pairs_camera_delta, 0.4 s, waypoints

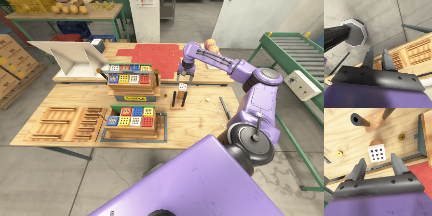R 147 -179 732, -1 55 84, -98 -16 10, 72. L -462 225 262, 0 55 83, -78 -53 35, 26. Base. Head -31 57. Camera 665, 0 -55 -83

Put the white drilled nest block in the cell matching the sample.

R: position x=+1 y=+23 z=+30 | L: position x=+0 y=+0 z=+0 | base forward=+0 left=+0 turn_left=+0.0
